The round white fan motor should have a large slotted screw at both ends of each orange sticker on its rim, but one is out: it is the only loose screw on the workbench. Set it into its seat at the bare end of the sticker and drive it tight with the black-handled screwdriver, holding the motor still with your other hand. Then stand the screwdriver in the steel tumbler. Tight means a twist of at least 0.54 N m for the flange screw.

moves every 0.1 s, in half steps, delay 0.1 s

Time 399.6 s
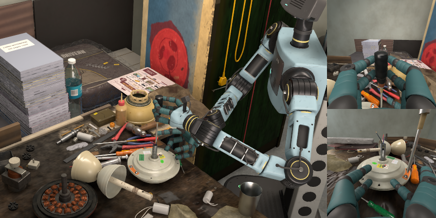C533 R527772612428517433432500574098t519472631i519586620m481528631r481471631e598763718 L512731619428500570570500572020t519517630i519481630m481482630r481518630e623752564

L500502502500508500500
hold
hold
hold
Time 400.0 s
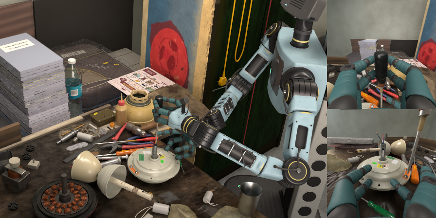C533 R527772612428517433432500574098t519472631i519586620m481528631r481471631e598763718 L512732619431500572572500569020t519517630i519481630m481482630r481518630e622753565

hold
hold
L500500500
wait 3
L500500500500498500500
L500504500500496500500
L500506500500494500500
L502506500500494500500
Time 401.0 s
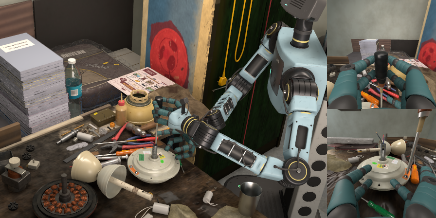C533 R527772612428517433432500574098t519472631i519586620m481528631r481471631e598763718 L512732619429500571571500571020t519517630i519481630m481482630r481518630e623753565

L502504500500494500500
L502504502t499471486r501455466
hold
L500502502500498500500
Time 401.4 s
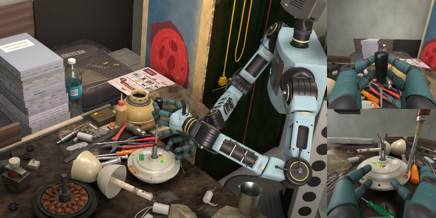C533 R527772612428517433432500574098t519472631i519586620m481528631r481471631e598763718 L512733619428500569569500572020t518518630i519482630m481482630r481518630e624753565

L500500500
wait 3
L500500502
hold
hold
L500498502
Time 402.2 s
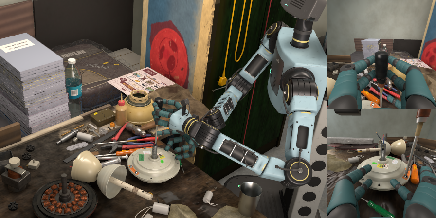C533 R527772612428517433432500574098t519472631i519586620m481528631r481471631e598763718 L512733619427500568568500573020t518518631i519482630m481482630r481518630e624753565

hold
hold
L498498502
L496498502
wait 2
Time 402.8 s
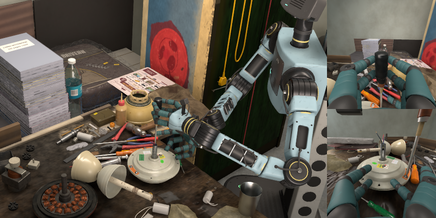C533 R527772612428517433432500574098t519472631i519586620m481528631r481471631e598763718 L511733619427500568568500573020t518518631i519482630m481482630r481518630e624753565

hold
L500502500
hold
L500502502
L500502502
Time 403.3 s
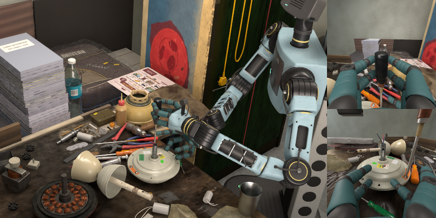C533 R527772612428517433432500574098t519472631i519586620m481528631r481471631e598763718 L511734619427500568568500573020t518518631i519482630m481482630r481518630e623753565

L500502502
L500504500
hold
hold
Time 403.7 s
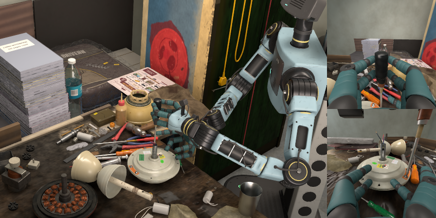C533 R527772612428517433432500574098t519472631i519586620m481528631r481471631e598763718 L511734619427500568568500573020t518518631i519482630m481482630r481518630e624753565

hold
L500496502
L502494502t501470484i500544466m500545465r500455465
L502492500
L504496500
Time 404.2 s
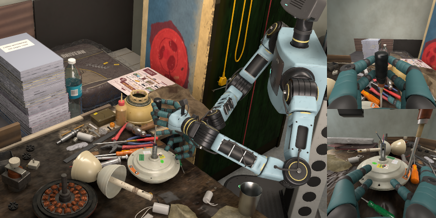C533 R527772612428517433432500574098t519472631i519586620m481528631r481471631e598763718 L511734619427500568568500573020t519518630i519482630m481482630r481518630e623753565

hold
L502502500
L500504500
hold
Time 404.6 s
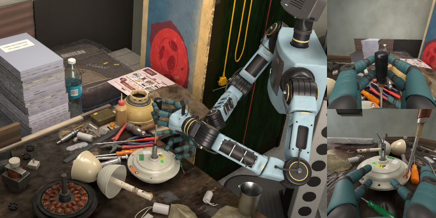C533 R527772612428517433432500574098t519472631i519586620m481528631r481471631e598763718 L512734619427500568568500573020t519518630i519482630m481482630r481518630e624753565

L500502502
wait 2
L502500500
L502502500
hold
L500504502
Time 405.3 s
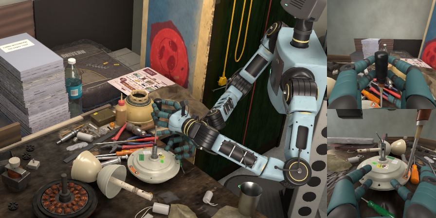C533 R527772612428517433432500574098t519472631i519586620m481528631r481471631e598763718 L512735619427500568568500573020t519518630i519482630m481482630r481518630e624754565

hold
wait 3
L500504500
hold
L502506500
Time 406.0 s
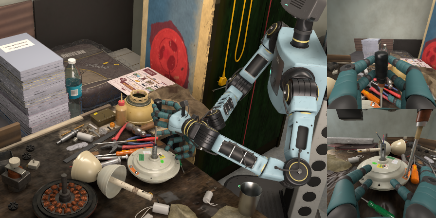C533 R527772612428517433432500574098t519472631i519586620m481528631r481471631e598763718 L512735619427500568568500573020t519518630i519482630m481482630r481518630e624754566

hold
L500506502
hold
hold
hold
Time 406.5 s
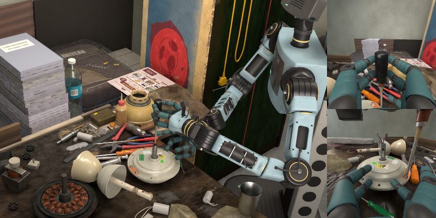C533 R527772612427517433432500574098t519472631i519586620m481528631r481471631e598763718 L512735619427499568568500573020t519518630i519482630m481482630r481518630e624754566

L498506500498508498500
L498506500498516498500
L498506498500522498500
L498506498500522500500
L498506498500522500500
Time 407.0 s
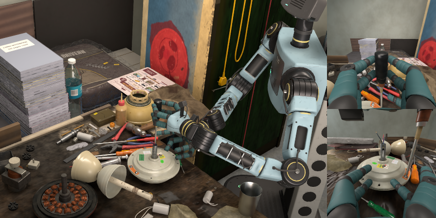C533 R527772612427517433432500574098t519472631i519586620m481528631r481471631e598763718 L512735619433500575575500567020t519518630i519482630m481482630r481518630e620755567

L498506500500522500500
L500506500500518500500t499470484i500543468m500544467
L500506502
Lt500468483i500541469m500542468r500453463
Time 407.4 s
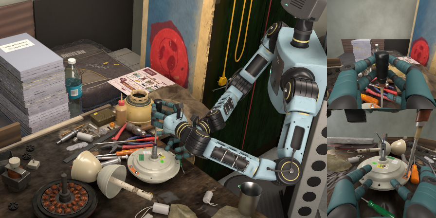C533 R527772612428517433432500574098t519472631i519586620m481528631r481471631e598763718 L511735618442499581581500558020t519519631i519483629m481484629r481519631e617755569

L500506502498502498500
hold
Li500541470m500542469
hold
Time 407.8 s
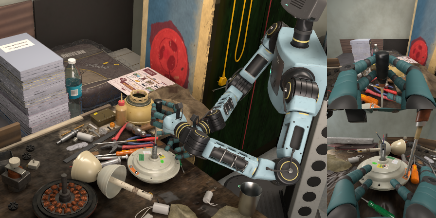C533 R527772612428517433432500574098t519472631i519586620m481528631r481471631e598763718 L511735618442500581581500558020t519519631i519483629m481484629r481520631e617755568

L500506502500504498500
L500506502500510498500
L498506500500518498500
L498506500500524500500
L498506500500524500500
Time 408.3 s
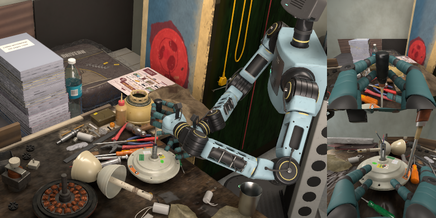C533 R527772612427517433432500574098t519472631i519586620m481528631r481471631e598763718 L511735618446499584584500554020t519519631i519484628m481484629r481520631e613755569

L500506500498518498500i500540471m500541470
hold
Li500539473m500540472r500452461
hold
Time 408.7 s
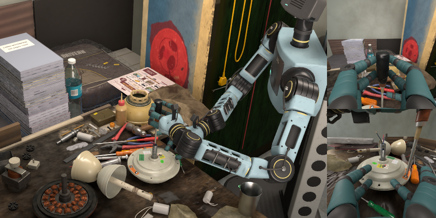C533 R527772612428517433432500574098t519472631i519586620m481528631r481471631e598763718 L511735618453500588588500547019t519520631i519484628m481485629r481520632e611754570

hold
L500506502500510500500
L500506502500514500500
L500506502500518498500
L500506502498520498500t499467482i501539475m501540473
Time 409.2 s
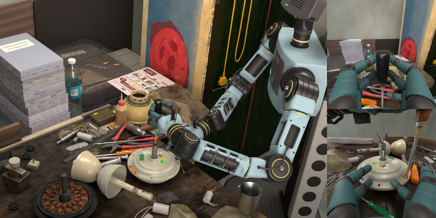C533 R527772612428517433432500574098t519472631i519586620m481528631r481471631e598763718 L511735618458499591591500542019t519520632i519485628m481485628r481520632e608754570

L498506502498520498500
L498506502498518498500
L500506502500514500500
hold
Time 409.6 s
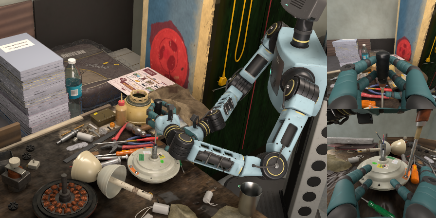C533 R527772612427517433432500574098t519472631i519586620m481528631r481471631e598763718 L511735618465499594594500535019t518520632i519485628m481485628r481520632e604752571

hold
L502506502498506498500t500466481i501538475m501539474r500451459
hold
hold
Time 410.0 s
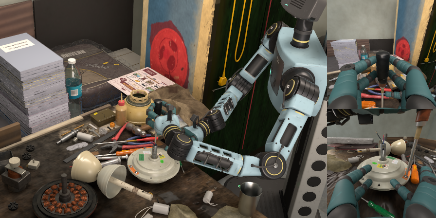C533 R527772612427517433432500574098t519472631i519586620m481528631r481471631e598763718 L511735618466499594594500534019t518520632i519485628m481485628r481520632e604752571

hold
L502506502498498500500e507496493
L504506502498492500500i500538476m500539475
L504504502498486500500
L504502502500486500500
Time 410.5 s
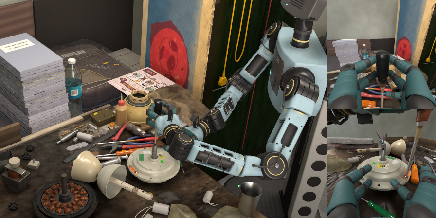C533 R527772612427517433432500574098t519472631i519586620m481528631r481471631e599763718 L511735618462500592592500538019t518520631i519484628m481485629r481520632e607752570

L502500502
L502496502r500451458
L502490502498500500500
L502484502
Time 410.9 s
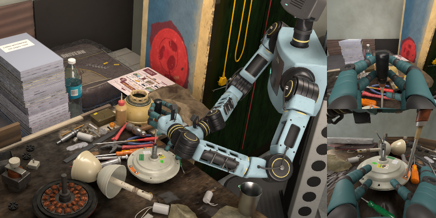C533 R527772611427517433432500574098t519472631i519586620m481528631r481471631e599763718 L511735618456499590590500544020t518519631i519483629m481484629r481520631e609753569

L502476502t500467481i500540474m500541473
L502470500500502500500
L500482500i500542472m500544470r500454460
Lt500470483i500544470m500545468
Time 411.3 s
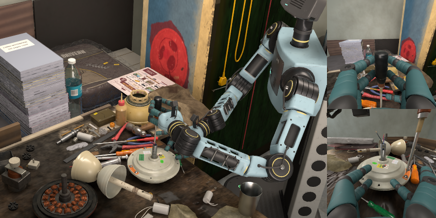C533 R527772611427517433432500574098t519472631i519586620m481528631r481471631e599763718 L511731618456500590590500544020t518517630i519481630m481481631r481517630e609751568

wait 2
R500506504 L502498502
R500502502 L502494502
R500492502e500486502 L502484502e500484498
R500476502e500470500 L502470502e500470498
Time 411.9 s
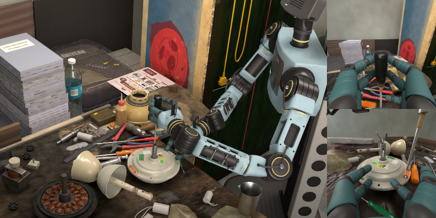C533 R527772612428517433432500574098t519472631i519586620m481528631r481470631e598763718 L511730618457500590590500543020t518517630i519481630m481481631r481517630e608751568

R502460502e500456500 L502456502e500456500
R502444502e498450500 L502444502e498450500
R502436502e496448502 L502438502e496446498
R502440502e496448500 L502442502e498448500
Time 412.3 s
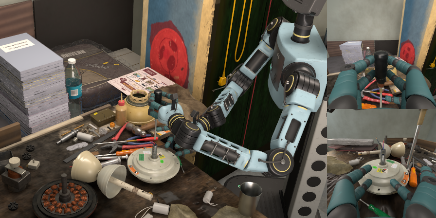C533 R527765612428518433432500574098t519472631i519586620m481528631r481470631e598755718 L511722618457500590590500543020t518517630i519481630m481481631r481517630e608742568

R502446502e498448500 L502446502e498450500
R502450502e500450500 L502448502e500452502
R502448502e500450500 L502448504e498450500
R502450502e500450500 L502450504e500452502
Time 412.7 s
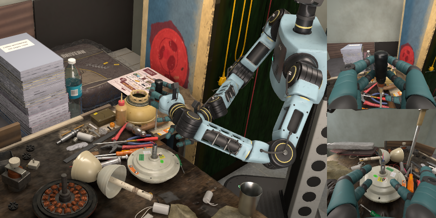C533 R527755612428518433432500574098t519472631i519586620m481528631r481470631e598746719 L511713618457500590590500543020t518517630i519481630m481481631r481517630e608733567

R502448502e500450500 L502448502e500450502
R502452502e500450498 L502450502e500452502
R502450502e500450498 L502448502e500450500
R502452502e500450498 L502452502e500452502
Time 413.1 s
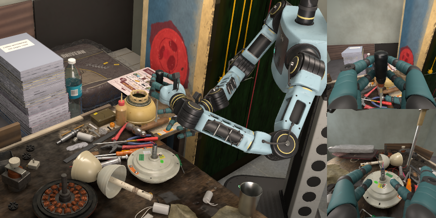C533 R527747612428518433432500574098t519472631i519586620m481528631r481470631e598737719 L511704618457500590590500543020t518517630i519481630m481481631r481517630e608725567

R502450502e500450498 L502450502e500452502
R502450502e500450498 L504450502e500452502
R502450502e500450498 L504448502e500450500
R502448502e500450498 L502448502e500450500
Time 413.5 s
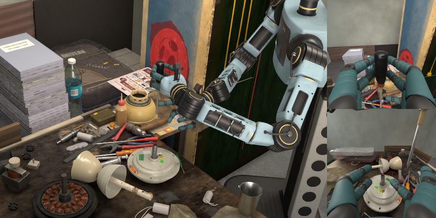C533 R527738612428518433432500574098t519472631i519586620m481528631r481470631e598728719 L511695618457500590590500543020t518517630i519481630m481481631r481517630e608716567

R502448502e500450498 L502450502e498450502
R502448502e500448498 L502448502e498450502
R502448502e500448498 L502448504e498450502
R502454502e502450498 L502452504e500452502
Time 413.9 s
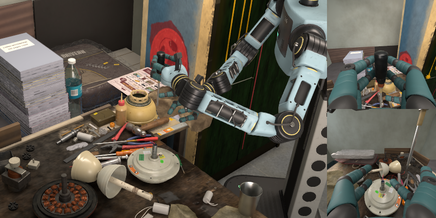C533 R527729612428518433432500574098t519472631i519586620m481528631r481470631e598720719 L511687618457500590590500543020t518517630i519481630m481481631r481517630e608707568

R502464502e504454498 L502462504e500456504
R502476502e504468498 L502476502e500470504
hold
Lt500471485i500544469m500546467r500455462
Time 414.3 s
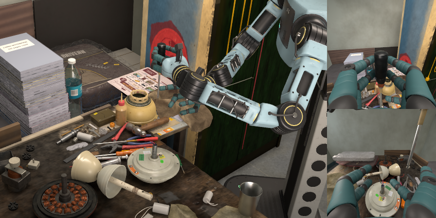C533 R527723612428518433432500574098t519472631i519586620m481528631r481470631e599713718 L511681618457500590590500543020t518517630i519481630m481481631r481517630e609701568

hold
hold
hold
R497500512500506498500 L499500494496494498500
R491504525502512496500 L492502485489488495500
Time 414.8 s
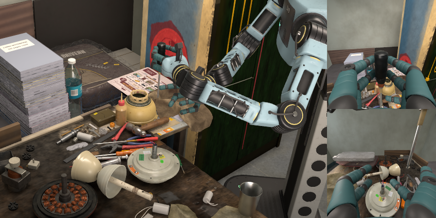C533 R527723612427518434433500574098t519472631i519586620m481528631r481470631e599714718 L511681618456501590590500544020t518517630i519481630m481481631r481517630e609701568

R483510546505524491500 L482508468481476488500
R475516563509534487500 L475512456472468483500
R472518577510542485500e508506501 L478520446465462476500
R471518586510546483500e502502502 L486526443463460470500
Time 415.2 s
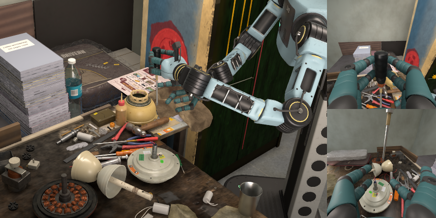C533 R522726622418526448447501585098t519472631i519586620m481527631r481470631e601715719 L506684610443518580581499559020t518517630i519481630m481481631r481517630e612694561

R474518591508548483500e504502502 L502534443462460466500
R478516593506548481500e508504497 L514540446464462462500
R482514593506546483500e510506495 L522542447463464460500
R485512586504542483500e500500500 L525546449465464458500
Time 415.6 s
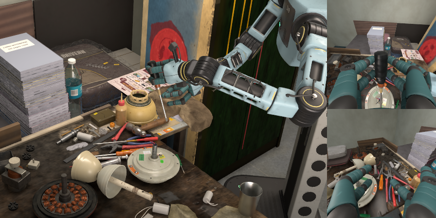C533 R517730638411537474472501596098t519472631i519586620m481527631r481470631e602716720 L507692600434548558565497576020t518517630i519481630m481481631r481517630e617678552

R489510570505534487500e496498500 L527548449465464458500
R492506551503526490500e494496499 L529554451467466457500
R497502528 L537564456469468457500
L546576463473472457500
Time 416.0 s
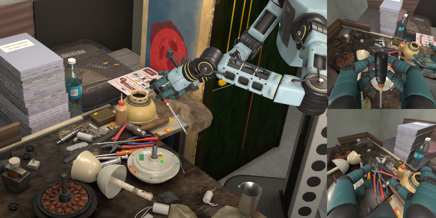C533 R515731648411543489488501599098t519472631i519586620m481527631r481470631e601716721 L512702590441574533547498588020t518517630i519481630m481481631r481517630e618669550

L555590474477474456500
L560600481481476458500
L565606485483478458500
L565608487485480457500
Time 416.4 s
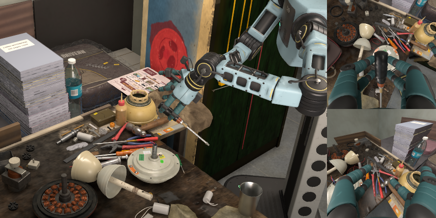C533 R515731648411544490489500599098t519472631i519586620m481527631r481470631e601716720 L522720586458590515532499595020t518517630i519481630m481481631r481517630e617671550

L565608489485480459500
L564610493484482464500
L562612499482486468500
L561612505481488474500
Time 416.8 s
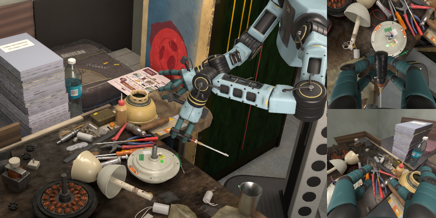C533 R515731648411544490489500599098t519472631i519586620m481527631r481470631e601716720 L533740583479598503522501598020t518517630i519481630m481481631r481517630e616678552

L557612510481492478500
L551610510482494482500
L539610510484496484500
L529608509489496487500
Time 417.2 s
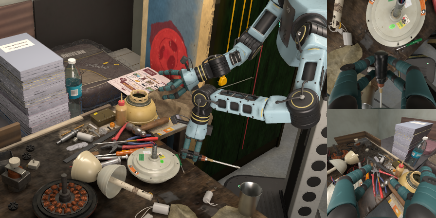C533 R515731648411544490489500599098t519472631i519586620m481527631r481470631e601716720 L542760584491599492518509598020t518517630i519481630m481481631r481517630e614688557

L517602506493498491500
L507594505495500492500t501471485i500544468m500546466r500455463
L502576504496500496500
L500560502498500498500
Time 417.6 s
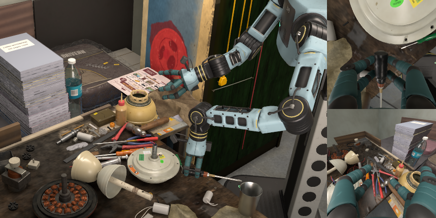C533 R515731648411544490489500599098t519472631i519586620m481527631r481470631e601716720 L544778585497599489517512598020t519517630i519481630m481481631r481517630e612697563

L502542502498500500500
L502530502
hold
hold
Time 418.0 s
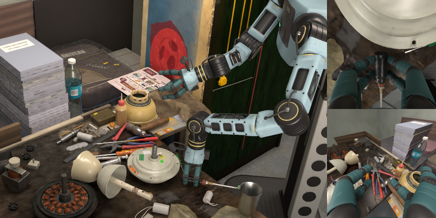C533 R515731648411544490489500599098t519472631i519586620m481527631r481470631e601716720 L544784585498599488517512598020t519517630i519481630m481481631r481517630e611700566

hold
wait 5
L502500502
L502502502
L502504502
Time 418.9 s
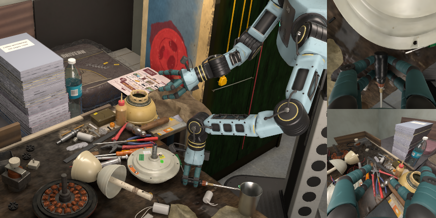C533 R515731648411544490489500599098t519472631i519586620m481527631r481470631e601716720 L544785585497599488517512598020t519517630i519481630m481481631r481517630e611700566

L502504502
hold
hold
hold
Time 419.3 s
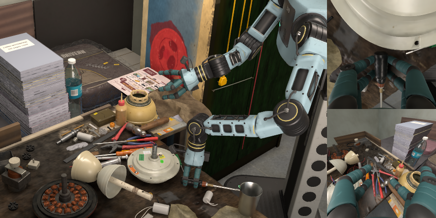C533 R515731648411544490489500599098t519472631i519586620m481527631r481470631e601716720 L544785585497599488517512598020t519517630i519481630m481481631r481517630e611701566

Lt500478490i500537478m500538477r500463475
Lt500492498i500514495m500514495r500485494
Lt500501500i500499500m500499500r500501500
Lt500503500i500497500m500497500r500503500
Lt500504500i500496500m500496500r500504500
hold
Lm500498500
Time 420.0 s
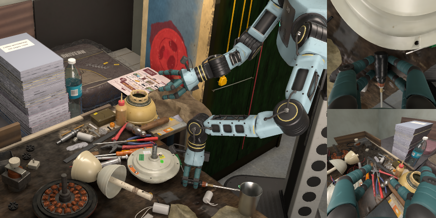C533 R515731648411544490489500599098t519472631i519586620m481527631r481470631e601716720 L544785585497599488517512598028t519521630i519477631m481478631r481522630e611701566

Lt500502500m500498500r500502500
Lt500503500i500499500m500498500r500502500
hold
Lr500502501
Lt500501501
Li500499501
hold
Li500499500
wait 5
L500486502
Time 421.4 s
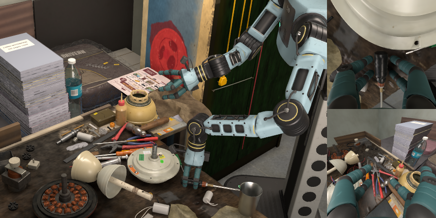C533 R515731648411544490489500599098t519472631i519586620m481527631r481470631e601716720 L544785585497599488517512598035t519526631i519474631m481475631r481526631e611701566

L500470502e497484488
L502452502
L504444500500502500500
L504454502500512498500
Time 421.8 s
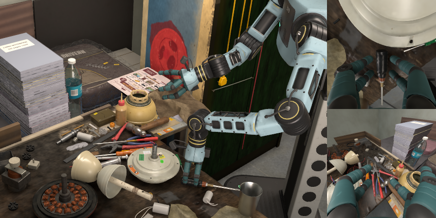C533 R515731648411544490489500599098t519472631i519586620m481527631r481470631e601716720 L544779585497599488518512598035t519526631i519474631m481475631r481526631e612697563

L506472503502528498500
L511486505502554496500
L515490506503576494500
L519488506503596492500
